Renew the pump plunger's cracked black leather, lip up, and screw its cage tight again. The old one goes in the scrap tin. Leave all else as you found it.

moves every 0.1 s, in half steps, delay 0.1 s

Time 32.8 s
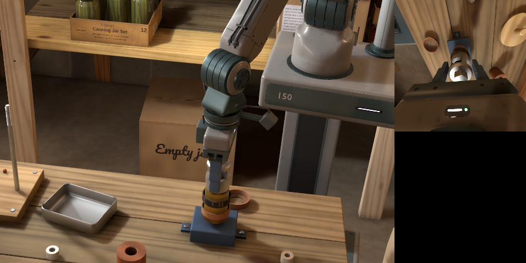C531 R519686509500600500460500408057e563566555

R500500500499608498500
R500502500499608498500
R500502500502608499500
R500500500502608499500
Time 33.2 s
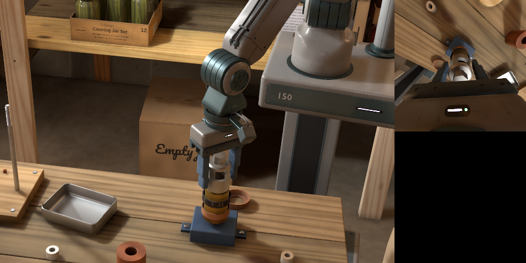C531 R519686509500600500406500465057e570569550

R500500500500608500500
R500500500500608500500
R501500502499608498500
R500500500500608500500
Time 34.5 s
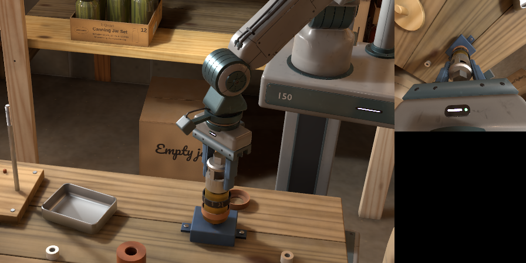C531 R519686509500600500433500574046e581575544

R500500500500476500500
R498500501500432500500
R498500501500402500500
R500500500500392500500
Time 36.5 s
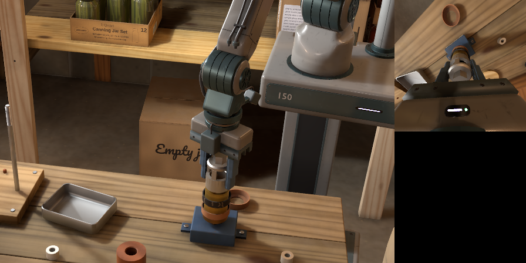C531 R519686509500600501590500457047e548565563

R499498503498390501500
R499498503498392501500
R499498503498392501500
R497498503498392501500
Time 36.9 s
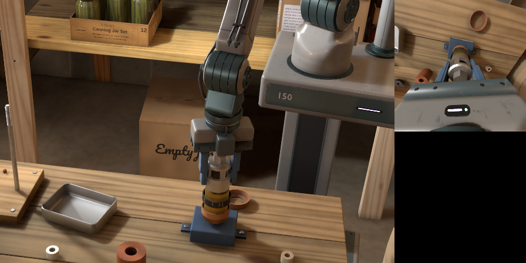C531 R519686509500600501594500535047e541566568

R497498503498392501500
R497498503498392501500
R497498503498392501500
R497498503498392501500
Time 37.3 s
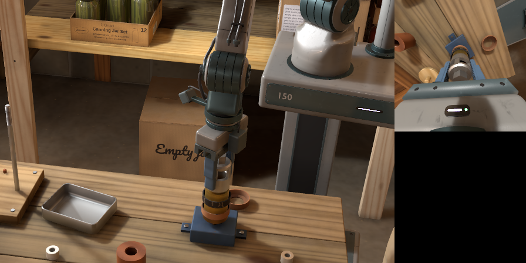C531 R519686509500600501540499592047e534568572

R497498503498392501500
R497498503498392501500
R496498502498392501500
R496498502498392501500
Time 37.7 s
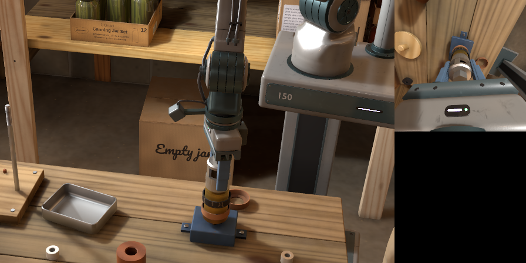C531 R519686509500600501462499592047e527571576

R496498502498416501500
R496498502498458501500
hold
hold
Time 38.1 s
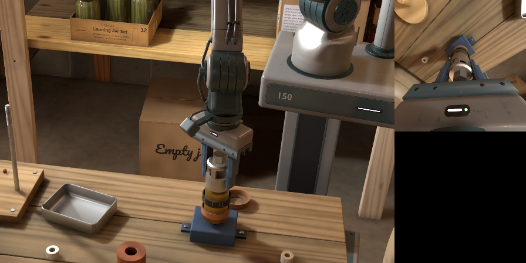C531 R519686509500600501423500564047e524573578

R496498502498502501510
hold
hold
hold
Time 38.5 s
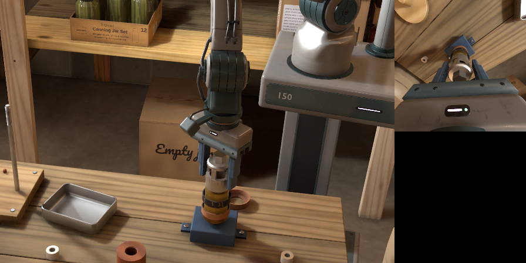C531 R519686509500600500423500564057e524573578

R500502500500508500500
R500500500499544498500
R500500500499584498500e519488489
R503500501502604499500
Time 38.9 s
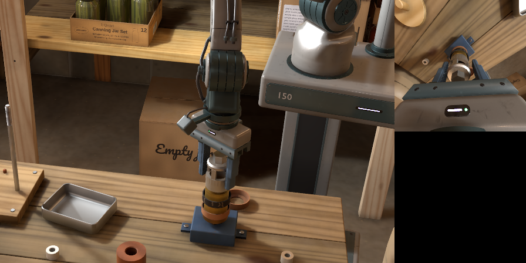C531 R519686509500600500439500579057e526571577

R502500499502608499500
R499498498500608500500
R500500500500610500500
R500500500500610500500
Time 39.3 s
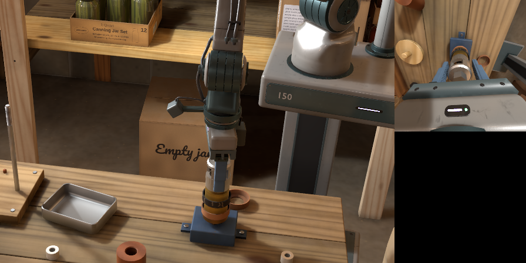C531 R519686509500600500514500599057e533568573

R500500500499608498500
R500500500499608498500
R501500502500608500500
R502500499500608500500
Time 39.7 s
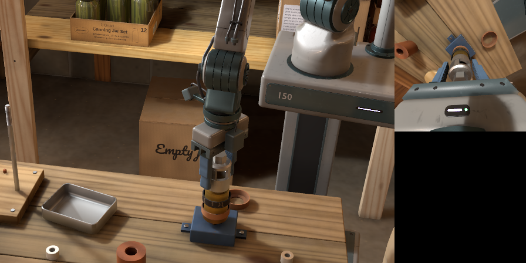C531 R519686509500600500581500558057e541566569

R502498499499608498500
R500500500501608497500
R498500501502608499500
R500500500500608500500
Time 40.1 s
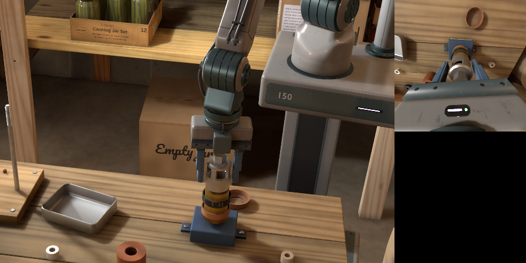C531 R519686509500600500598500482057e548565564

R502500499500608500500
R500500500499608498500
R500500500499608498500
R500500500499608498500
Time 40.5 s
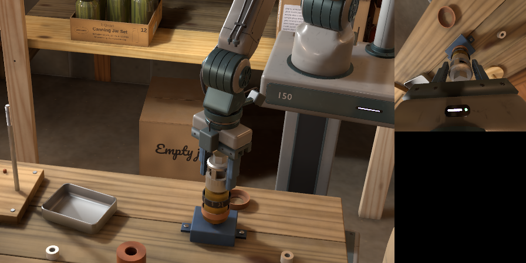C531 R519686509500600500555500417057e555564560

R500500500502608499500
R500502500502608499500
R502502499500608500500
R501500502499608498500
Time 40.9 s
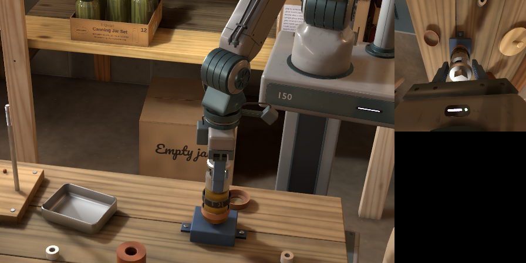C531 R519686509500600500479500402057e562566555

R501498502499606498500
R500500500500608500500
R502502499500608500500
R500500500500608500500e527512481
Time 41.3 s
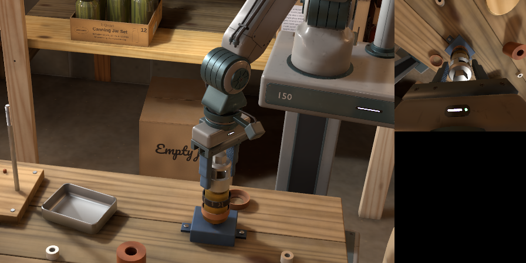C531 R519686509500600500415500447057e570568551

R498500501499608498500
R500500500499608498500
R502502499502608499500
R502500499502608499500
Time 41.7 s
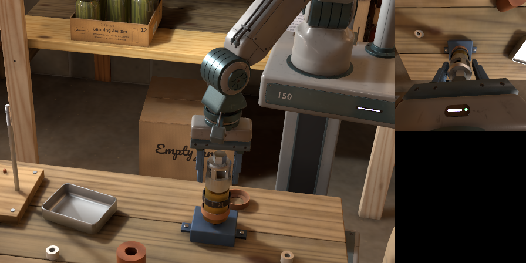C531 R519686509500600500403500524057e576571547

R500500500500600500500
R498500501500564500500
R500500500
hold
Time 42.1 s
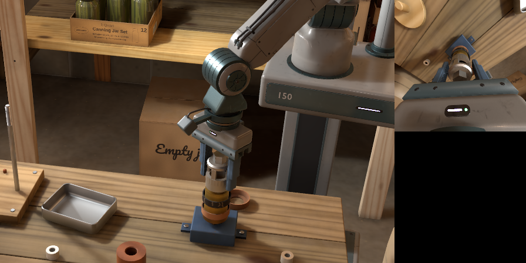C531 R519686509500600500433500574057e580574544

hold
R500500500500500500480
hold
hold
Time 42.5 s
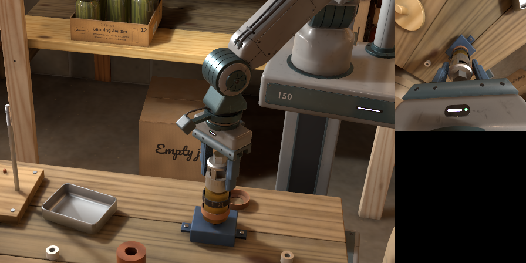C531 R519686509500600500433500574046e580574544

hold
R500500500500476500500
R500500500500432500500
R500500500500402500500
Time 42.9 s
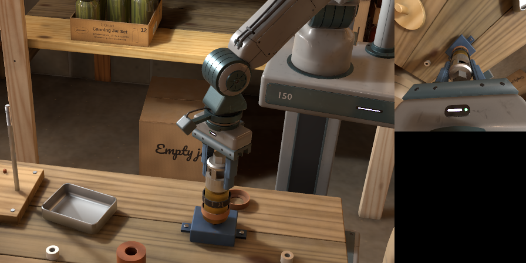C531 R519686509500600500424500565046e578573545

R500500500500394500500
R500500500498392501500
R500500500498390501500
R498500501498392501500
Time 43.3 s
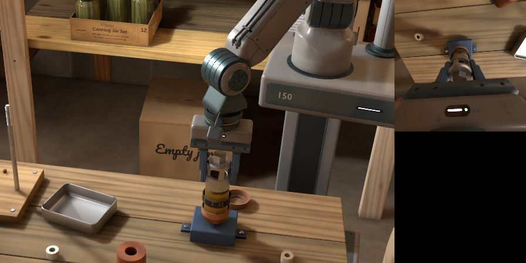C531 R519686509500600500400500491046e571569550

R498500501499392503500
R498500501499392503500
R498498501499392503500
R498498501499392503500
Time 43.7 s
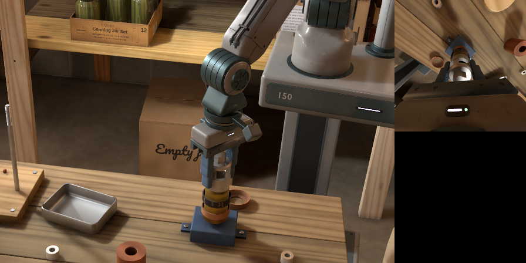C531 R519686509500600501437501422046e564566554

R498498501498392501500
R498498501498392501500
R498498501498392501500
R498498501498390501500
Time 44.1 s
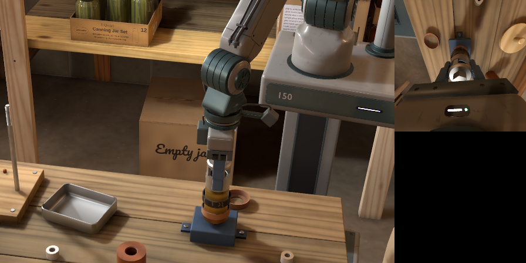C531 R519686509500600501512501401046e557565558

R498498501498390501500
R498498501498392501500
R498498501498392501500
R498498501498392501500
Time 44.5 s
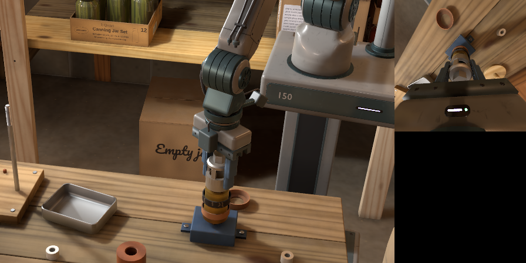C531 R519686509500600501580501440046e551565562

R498498501498392501500
R498498501498392501500
R498496501498392501500
R498496501498392501500
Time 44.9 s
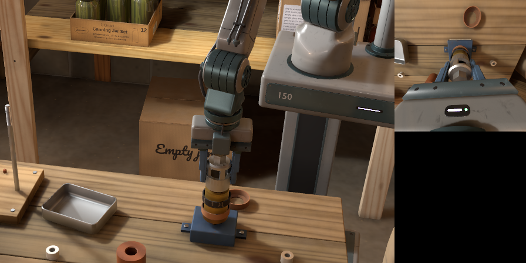C531 R519686509500600501599500516046e544565567

R499496503498392501500e460506527
R499496503498392501500
R497496503498390501500
R497496503498390501500
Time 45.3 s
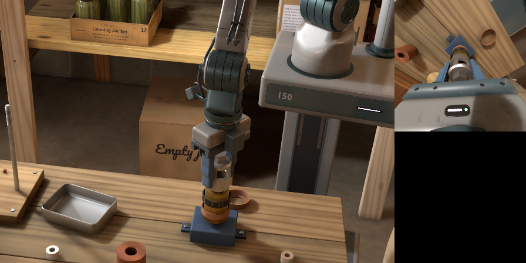C531 R519686509500600501558499582046e536567571

R497496503498392501500
R497496503498392501500
R497496503498392501500
R497496503498392501500
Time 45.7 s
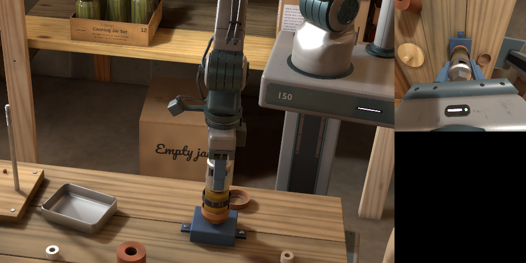C531 R519686509500600501481499598046e528570576

R497496503498392501500
R497492503498416501500
R497490503501458502500
R503490501
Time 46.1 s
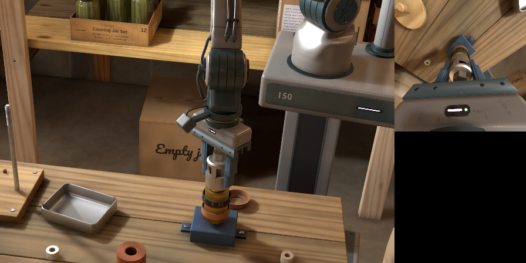C531 R518685509500600500424500565046e523572579

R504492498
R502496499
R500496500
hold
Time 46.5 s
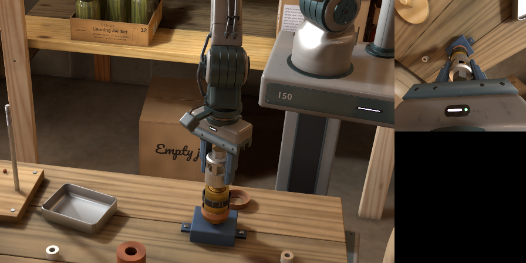C531 R519684509500600500423500564046e524572579

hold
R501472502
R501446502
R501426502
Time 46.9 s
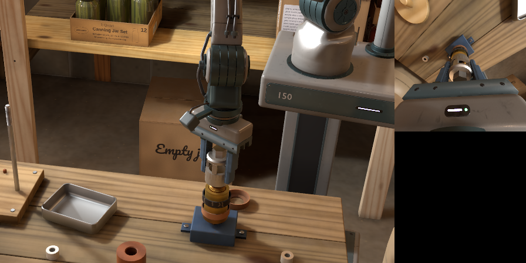C531 R519680509500600500423500564048e525569581

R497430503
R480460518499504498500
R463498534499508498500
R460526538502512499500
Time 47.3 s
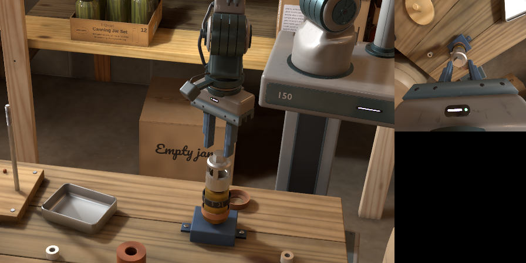C531 R516669512500600500424500565037e527565587

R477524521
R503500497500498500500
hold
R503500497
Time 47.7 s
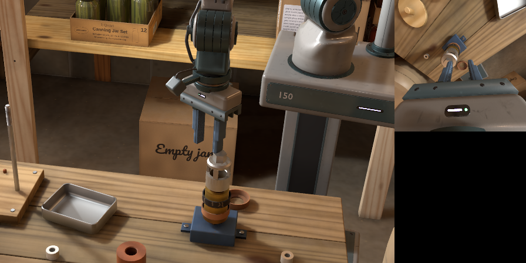C531 R514670514501600499426502567037e526565589

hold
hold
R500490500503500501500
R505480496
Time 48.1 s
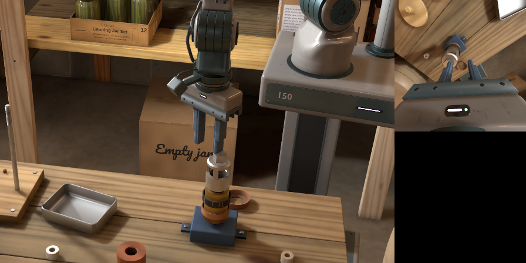C531 R514670514500600499426501567037e527565588

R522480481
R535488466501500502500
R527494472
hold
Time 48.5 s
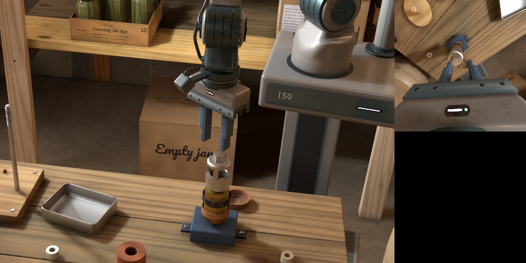C531 R519666509499600500426499567037e529564585

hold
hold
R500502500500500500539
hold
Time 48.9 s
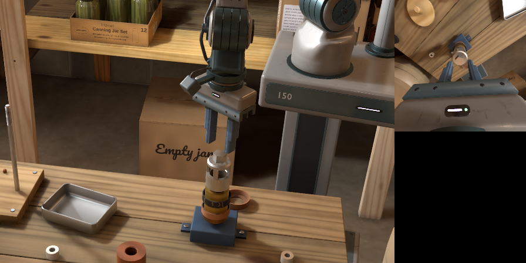C531 R519666509499600501426499567037e529564585

hold
hold
R502502499
R502518499
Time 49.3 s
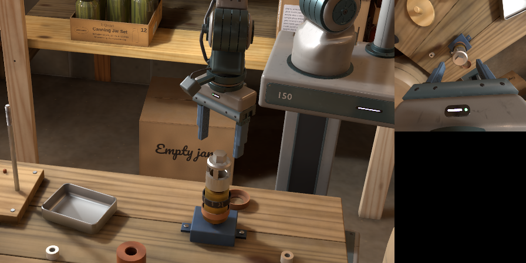C531 R519666509499600501426499567076e529564585

R500536500
R499550498
R499558498
R500558500
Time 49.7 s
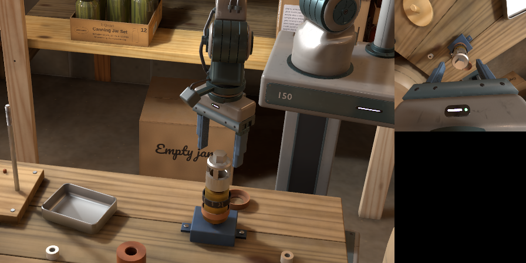C531 R519675509499600501426499567076e526568581

R500552500
R500540500
R500526500
hold
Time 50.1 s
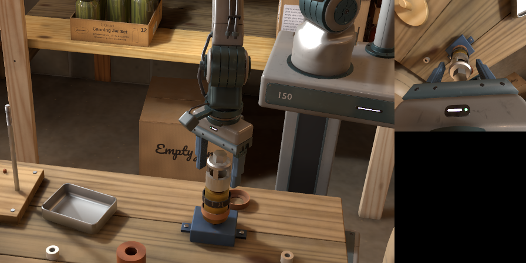C531 R519685509499600501426499567076e524572578

hold
R500500500
hold
R500500500500500500461
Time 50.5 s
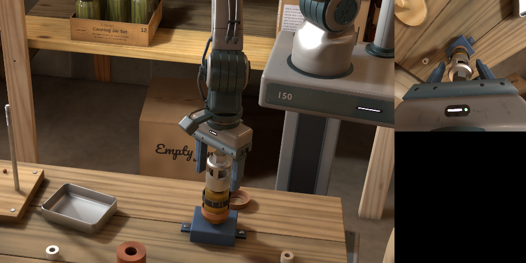C531 R519686509499600501426499567076e524573578

hold
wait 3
R500496500
R500492500
R500488500
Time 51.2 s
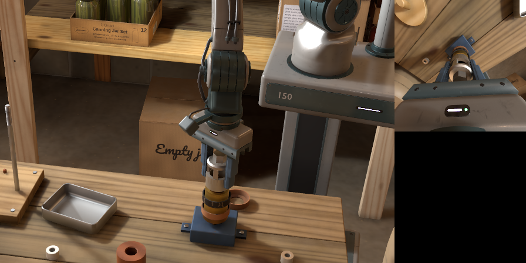C531 R519686509499600501426499567046e524572578

R500486500
R500482500
R501480502
hold
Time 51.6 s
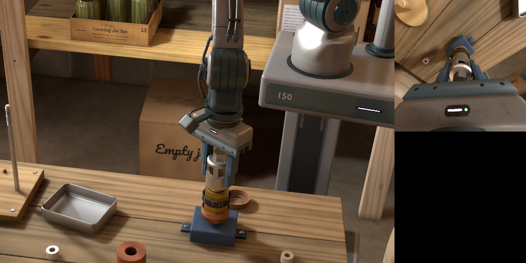C531 R519683509499600500426499567046e525571579

hold
R500472500
R500444500
R501424502
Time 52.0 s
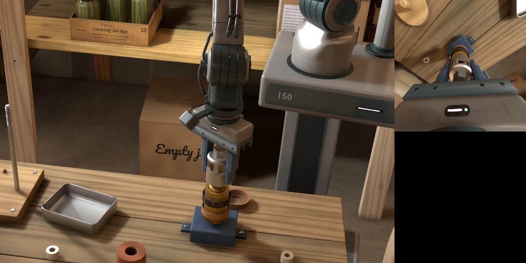C531 R519680509499600501426499567046e526569581

R498428505
R481456517500504500500
R463494534500508500500
R450538545499512498500
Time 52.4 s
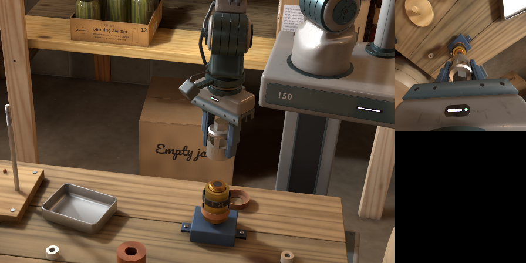C531 R517668511499600500427499568046e528564586

R449566547500516500500
R453580546500518500500
R454582543500518500500
R454584543500520500500
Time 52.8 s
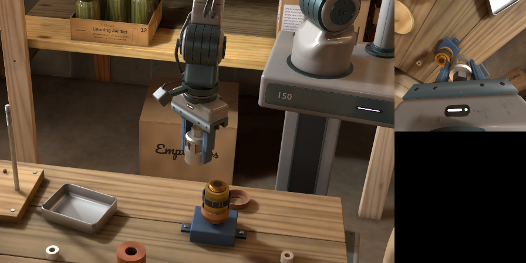C531 R506683521500600500436500577046e521570588

R455584542500520500500
R458586539500518500500
R460584538501516502500
R467578530501512502500
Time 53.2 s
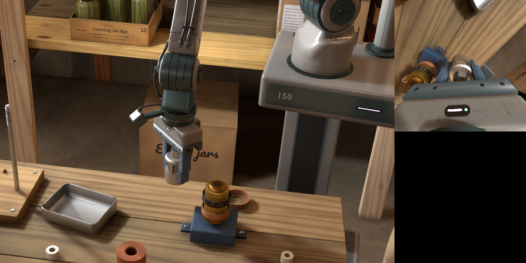C531 R497701530500600501447500585046e514579586

R479566521500508500500
R489548509
R497530503e489524494
R503514501e495510498
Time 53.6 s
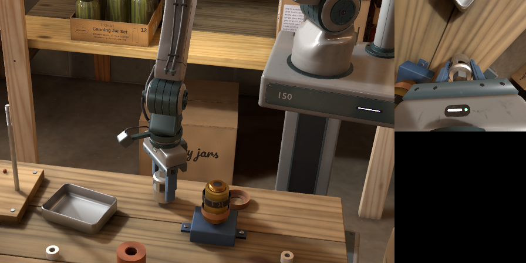C531 R493715534500600501451500587046e510587584

Re499502498
R500500500
hold
R500502500500500500527
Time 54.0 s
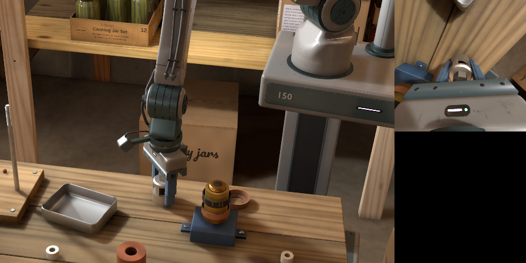C531 R493716534500600501451499587046e510587584

hold
hold
hold
R500496500
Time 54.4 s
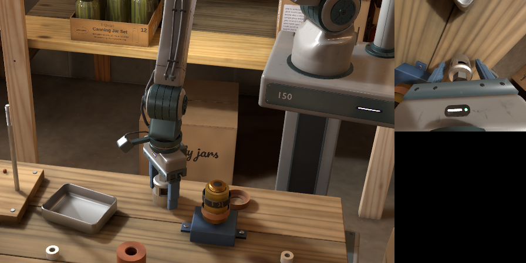C531 R493716534500600501451499587073e509587584

R500472500
R502446499
R505420498
R508406494500502500500
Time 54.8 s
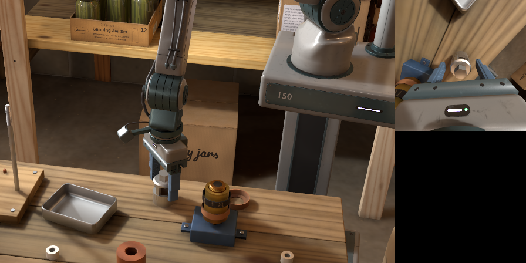C531 R493706533500600501451499587073e512581588

R512398488
R518400485500502500500
R525404478500502500500
R534410469500502500500
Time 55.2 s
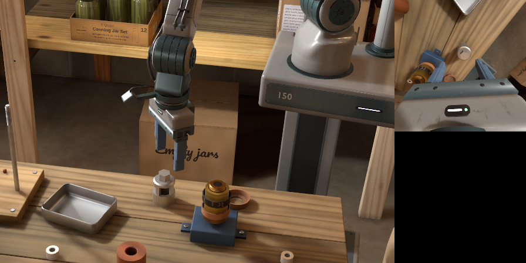C531 R497684530500600500453499588073e520568593

R546422457500502500500
R556442449502504499500
R565476440
R566512437499502498500
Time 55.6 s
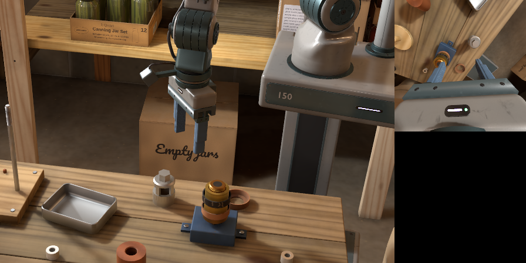C531 R508672519499600501455499589073e528563588

R559550445499502498500
R546574457500502500500
R533586470500502500500
R519584483
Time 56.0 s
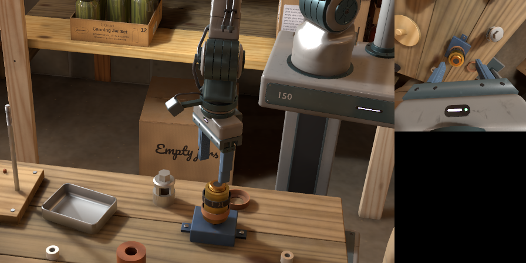C531 R519686510500600501456499590073e528571576

R507566492
R501544497
R500520500
R500506500
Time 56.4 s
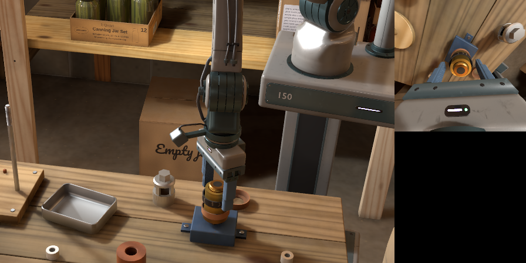C531 R520696509500600501456499590073e526576571

hold
hold
R498500501500500500478
hold
hold
